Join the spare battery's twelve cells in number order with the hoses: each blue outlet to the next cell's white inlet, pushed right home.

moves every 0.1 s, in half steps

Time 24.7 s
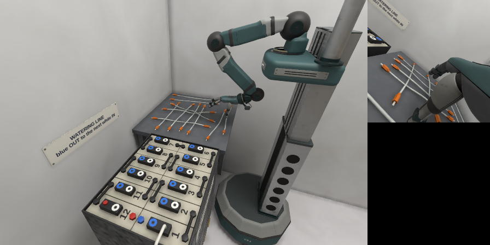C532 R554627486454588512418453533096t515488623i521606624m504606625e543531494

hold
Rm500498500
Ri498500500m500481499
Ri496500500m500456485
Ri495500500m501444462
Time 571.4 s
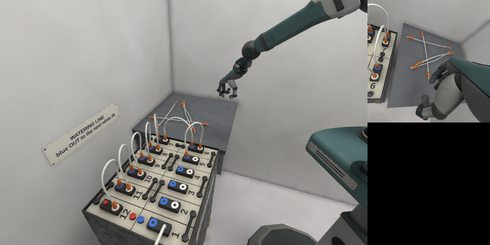C532 R553588447506597475441524577019t516523607i517570608m506544575e628487390

R497502501 B523501543
R497502501 B531502557
B537502567
B540503571
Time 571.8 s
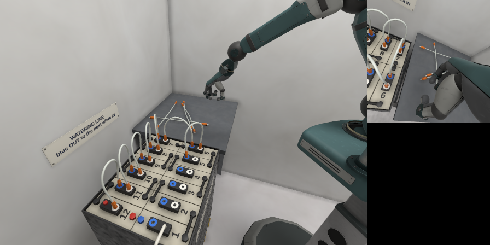C532 R535588440510596476429524566019t516523607i517570608m506544575e620487395

B540503571
R499500497 B538502567
B533502556
B525501544
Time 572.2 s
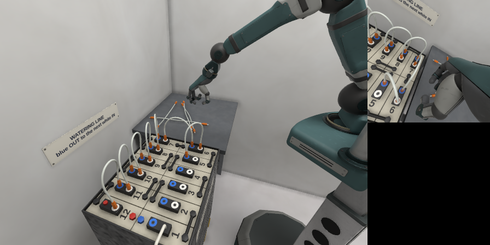C532 R517588430515596478418524552019t516523607i517570608m506544575e608487402

R503498499 B516501529
R502498501 B507500510
R504498502 B508500493
B518500474
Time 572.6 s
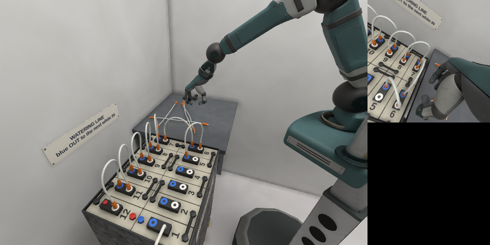C532 R515587430515597479417524551019t516523607i517570608m506544575e605487404

B532499457
R497504510 B544498442
R500502509 B551497432
B555497428
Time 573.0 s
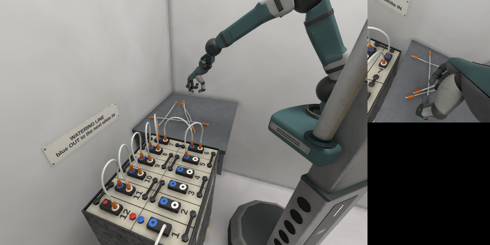C532 R519588471511597476427524564019t516523607i517570608m506544575e603487426

B555497428
B552497432
B545497441
B535498454
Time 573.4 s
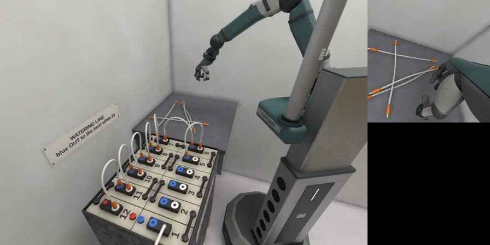C532 R531588513507596474440525576019t516523607i517570608m506544575e606487454

R501498494 B522499472
B509500489
R498498492
R500498496
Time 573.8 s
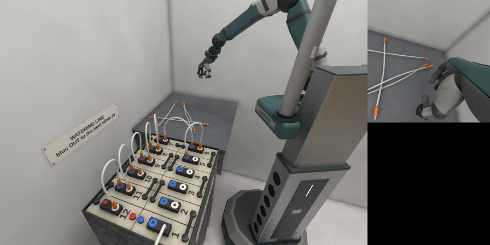C532 R533588520506596474443524578019t516523607i517570608m506544575e608487462

hold
hold
hold
hold
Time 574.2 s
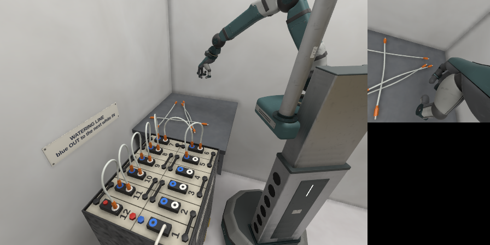C532 R533588520506596474442524578019t516523607i517570608m506544575e608487462

hold
hold
R492514514504494500500
R482530529509486500500t501506498i501495498m500500498
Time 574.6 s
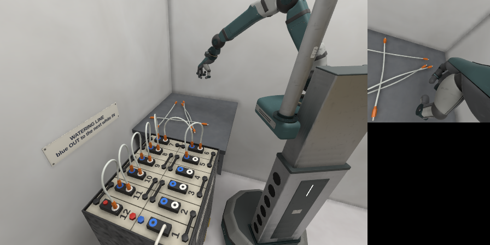C532 R533590522507597476440523577018t516523607i517570608m506544575e607488463

R472544544515478501500t500503500i500498500m500500499
R466552554520474502500t501508498i501493498m500500498
R466556559524470502500t500499501i500500501m500500501
R466556559525468500500t501505498i501494498m500500499
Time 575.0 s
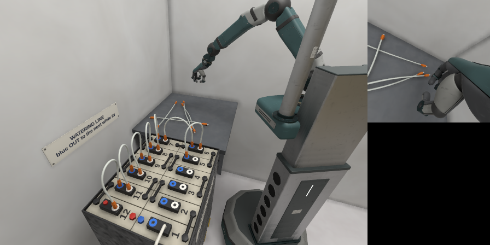C532 R526600533510599492426513567011t517529606i518565607m506543573e600495470

R464556558527470501500t500497501i500503501m500500501
R463554560528470499500
R463556560528470499500
R464556558529472497500
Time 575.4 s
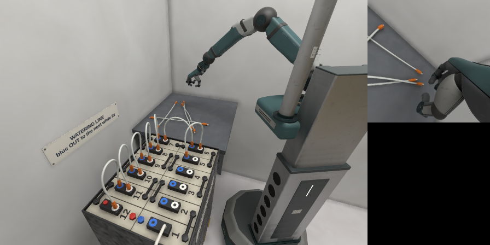C532 R518612546511599513414503551014t517527606i518567607m506544574e593506478

R466556559529472497500
R466554559530472496500
R466556559530474496500
R465558556530474496500
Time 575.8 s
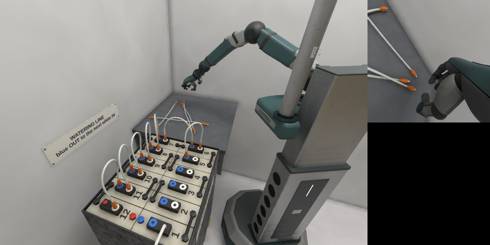C532 R511623559510594534406498533014t517527606i518568607m506544574e587519484

R465560556531474494500
R466560554531476494500
R469562554531476494500
R471564550531478494500
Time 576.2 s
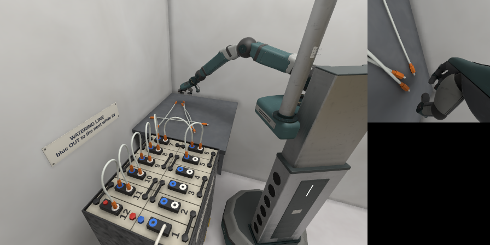C532 R504635571507584554401498516014t517527606i518568607m506544574e582537490

R476560539529480493500
R480554528525482495500
R486542517520488497500
R493532508513492498500
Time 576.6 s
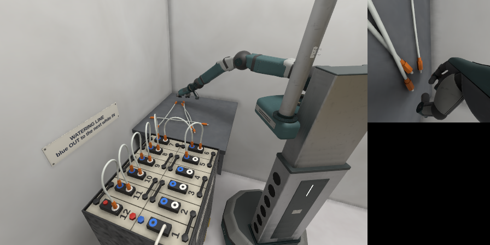C532 R501645577503574567400500505014t517527606i518568607m506544574e580553492

R498516504
hold
hold
hold
R498516499
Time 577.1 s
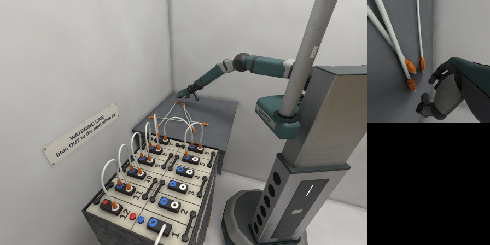C532 R501646577503573568400500504014t517527606i518568607m506544574e580556492

R499534497
R499542497
R498536499
R501526498
